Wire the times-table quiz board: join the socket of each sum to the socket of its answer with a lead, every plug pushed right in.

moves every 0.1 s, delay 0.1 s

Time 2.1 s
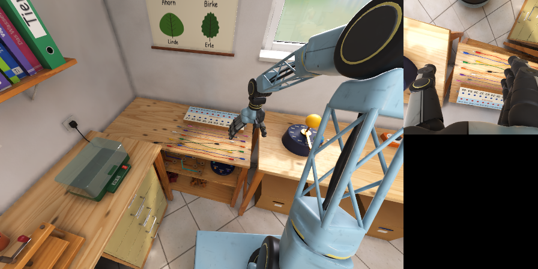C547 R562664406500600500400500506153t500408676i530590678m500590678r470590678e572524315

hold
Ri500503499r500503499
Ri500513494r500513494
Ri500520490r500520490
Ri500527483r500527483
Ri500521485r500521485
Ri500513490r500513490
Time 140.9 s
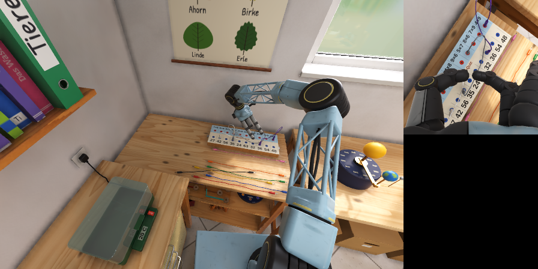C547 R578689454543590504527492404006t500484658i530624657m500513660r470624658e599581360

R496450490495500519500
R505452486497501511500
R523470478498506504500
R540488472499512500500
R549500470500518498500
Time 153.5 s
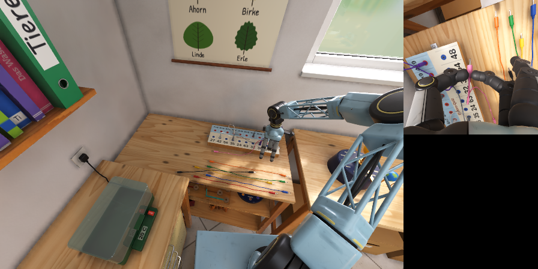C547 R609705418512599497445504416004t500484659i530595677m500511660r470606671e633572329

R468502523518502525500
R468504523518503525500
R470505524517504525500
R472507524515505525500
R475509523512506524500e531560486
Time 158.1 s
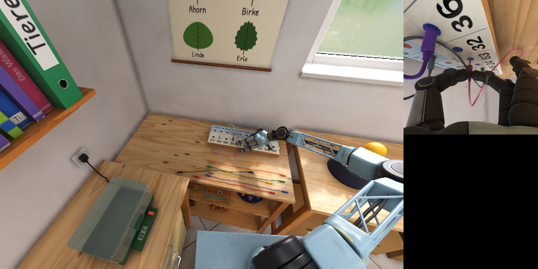C547 R581718445445568549432498426004t500484659i530593676m500511660r470596676e663627312

R500504500
R500504500
R500505500t500510494i500502500m500486492
R499505500t500511493m500483490
R499504499t500513492m500481488
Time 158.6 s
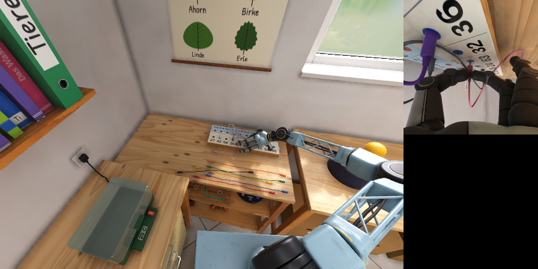C547 R581719445445568549432498427004t500484659i530594676m500511660r470596676e663628313

Rt500514491m500479486
Rt500515490m500477484
Rt500516490m500476484
hold
Rt500511494m500484490
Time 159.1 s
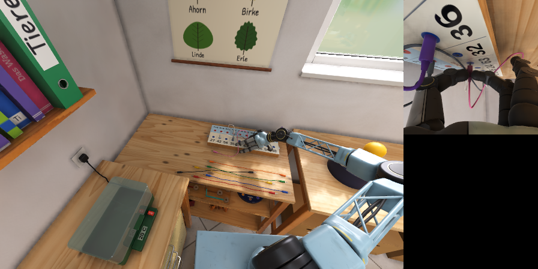C547 R581720444445568549432498427004t500484659i530595676m500511661r470596676e663629313

Rt500503499m500496498
Rt500499500m500501500
R500501500
Rt500498500m500502500
hold
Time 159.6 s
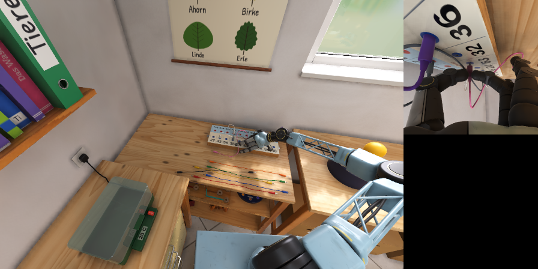C547 R581721444445568549432498426005t500483659i530595676m500512661r470596676e663629313

Rt500496499i500513493m500505499r500513493
Ri500518490m500505499r500520488
Rt500498499i500518489r500520487
Ri500515489r500514490
R499498501i500512491r500510492
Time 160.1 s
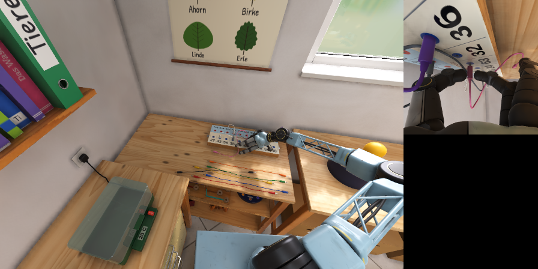C547 R581721444445568549432498426014t500480658i530611667m500517660r470613666e663629313

R498495501499499500500i500509493r500507494
R497492502497499500500
R496492503496499499500
R496493504497499499500r500501499
R497496502498499500500
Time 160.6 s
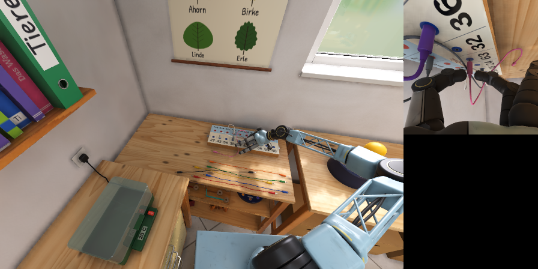C547 R580718445445569546433496426015t500480658i530624657m500518660r470624657e661627315

hold
hold
hold
Rt500503500m500498500
Rt500505500m500495500
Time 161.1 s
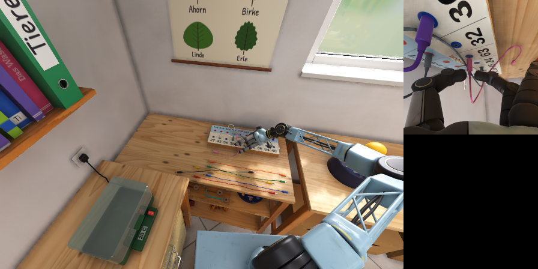C547 R580717446444570544434495425015t500480658i530624657m500518660r470624657e661626316

Rt500505500
R500500500t500504500m500495500
Rt500499500m500495500
Rm500495500
Rt500503497i500499501m500494496r500499501
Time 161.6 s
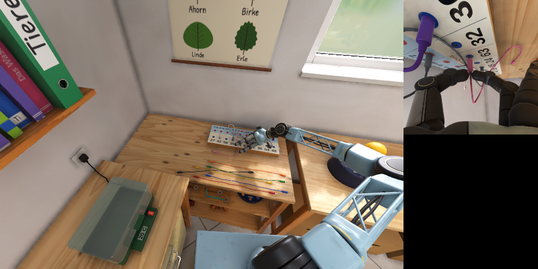C547 R580717446444570544434495425005t500483658i530624657m500511661r470624657e661626316

Rt500510494i500496503m500488491r500493506
Rt500516491i500492507m500481486
Ri500492506m500480486r500492506
R499501500t500516491i500492506m500478485r500492506
R499503500i500492506r500492506
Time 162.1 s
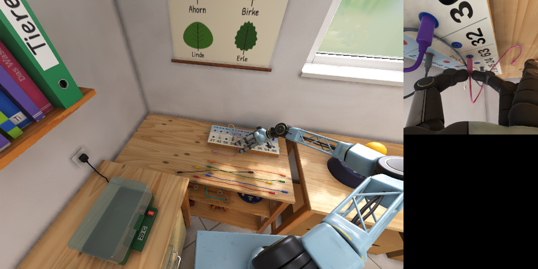C547 R580717446444570545434495425005t500483658i530616664m500511660r470616664e661626316

R499506500i500492505r500492505
R499509501i500492505r500492505
R498510501i500493504r500492505
R498511501i500492504r500492505
R498511501r500492504
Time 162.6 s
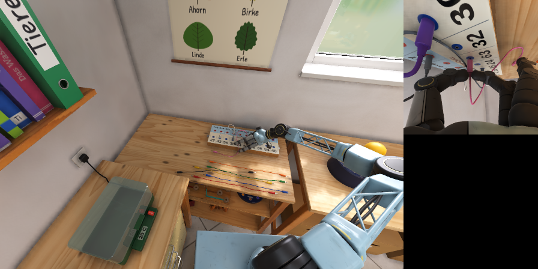C547 R580718446445570545434495425005t500484658i530604672m500511660r470604672e661627317

R498512500i500494503
R497512500i500494503r500496501
Rr500497501
R498507500
hold
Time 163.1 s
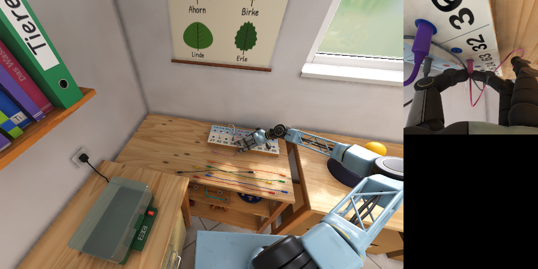C547 R579720447445570545434495425005t500484658i530595676m500512660r470595676e660628317

hold
R499503501i500501499m500478486r500501500
R500500501t500511495i500510495m500484491r500510495
R500499501t500505498i500517491m500495497r500517491
R501498500t500501500i500522487m500501500r500525484
R506495496i500517488m500502500
R512490490501500499500i500512490r500512490
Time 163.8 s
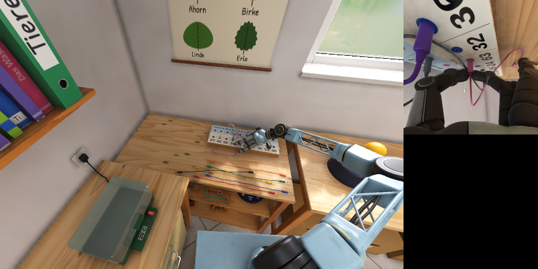C547 R580719446444570544434495425005t500484658i530611668m500512660r470613667e660628316

R519481487504499496500i500508493
R522474488508497492500
R521469491513495488500r500504496
R519465494517493484500
R516458496516494485500
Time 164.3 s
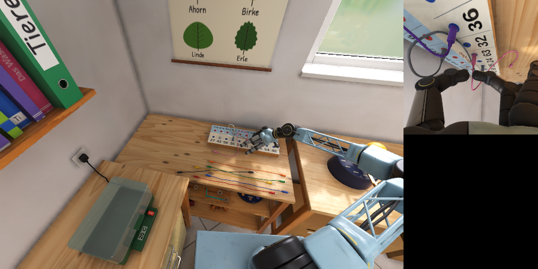C547 R589709441450571550437510423005t500485658i530625657m500513660r470621660e664617307

R510455497512495488500
R490465496507493491500
R468480496502490491500e482463515
R457492496499486487500e475464527
R457496496498483482500e472469532
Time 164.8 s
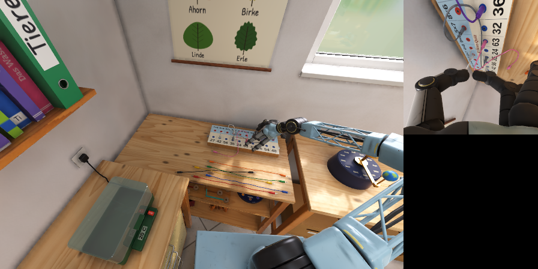C547 R588691439458571557453537420005t500485658i530625657m500513660r470622660e660595304

R461499495498480480500e471474532
R462499497498479480500e469476533
R462499497498478479500e468479533
R463499496498478479500e467481532
R465499496498477480500e465483532
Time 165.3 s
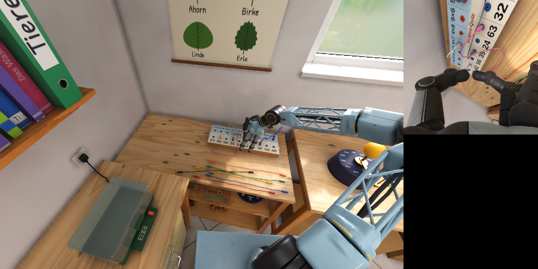C547 R567691437468585542498544410005t500485658i530625657m500513660r470622660e646581320

R464500496498477480500e464486532
R463501497497477481500e463490533
R463503496497476481500e462493533
R463506496496476482500
R463510496495477483500
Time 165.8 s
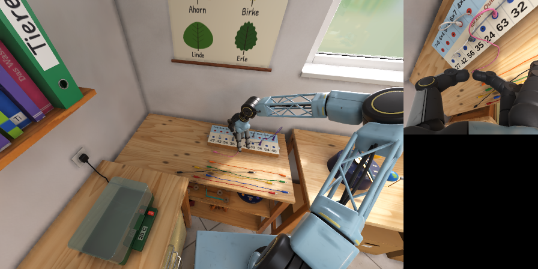C547 R549692434485595528550532419005t500485658i530625657m500513660r470622660e628575337

R463516496493477485500
R465521496492478486500
R469529497490479488500
R474537498489482490500
R482541499489486493500
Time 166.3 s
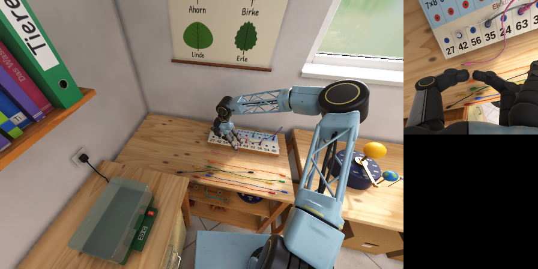C547 R531701433502599513584505446005t500485658i530625657m500513660r470622660e608581355

R491540500490491496500
R497532500492495498500
R500524500495499499500
R500512500498500500500
hold
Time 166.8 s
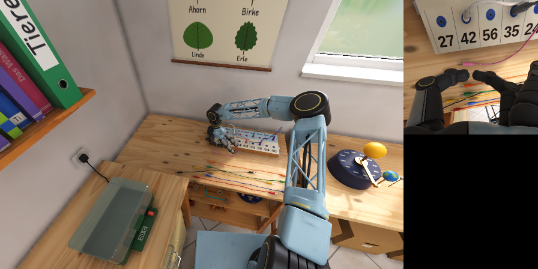C547 R526719432508600497591491459005t500485658i530625657m500513660r470622660e598597366

hold
hold
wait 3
R501508503500499500500
R502516506
R502525507499499500500
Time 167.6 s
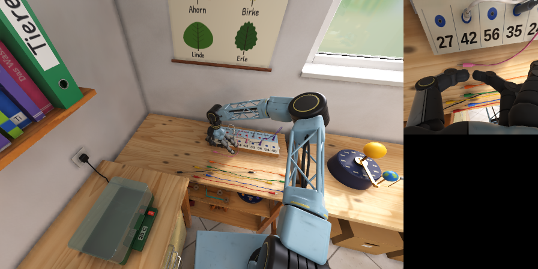C547 R526721433508600497591491460005t500485658i530625657m500513660r470622660e598599367

R502527506
R501525503
R500518501
R498509496501500500500
R497503492
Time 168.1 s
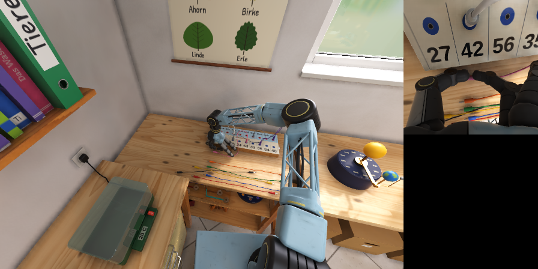C547 R527734435508600496592491461005t500485658i530625657m500513660r470622660e596607370

R495499488
R494499485
R493500483e503497498
R493500483
R494500485
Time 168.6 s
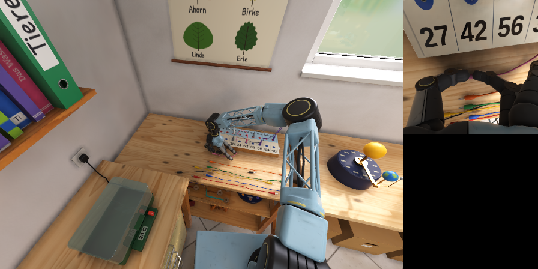C547 R524734429508600497592491461005t500485658i530625657m500513660r470622660e597605369

R495500488
R497500493
R499500497
hold
hold
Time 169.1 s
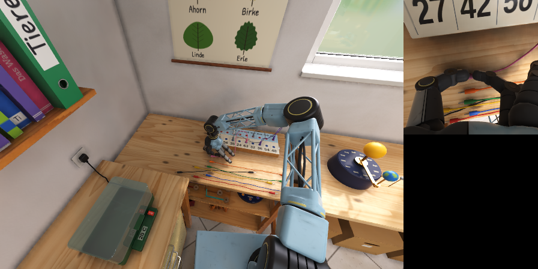C547 R522734423508600497592491461005t500485658i530625657m500513660r470622660e597604369

hold
R501491502500501501500t500498500m500501500
R502482504501503502500t500495500m500505500
R503477505503511505500t500494500m500505500
R503479504504520509500
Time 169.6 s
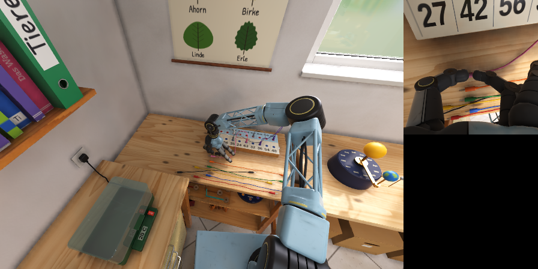C547 R522731424507600497591493459009t500483658i530625657m500515660r470622660e598602368

R504481503504527512500
R504482503503531515500
R503483502501533517500
R503484501499533519500
R503485501497533519500
